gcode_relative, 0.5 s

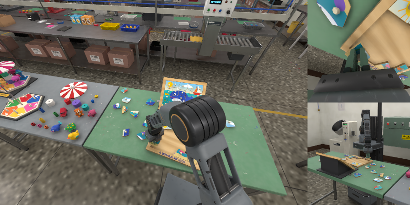R 338 326 72, 0 0 -100, 82 -58 0, 11. Base. Camera 13 197 775, 63 26 -74, 38 -92 0

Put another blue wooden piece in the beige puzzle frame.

G91 G1 X2.5 Y-6.0 Z-8.1 A-0.4 B-0.1 C4.2 S0.0
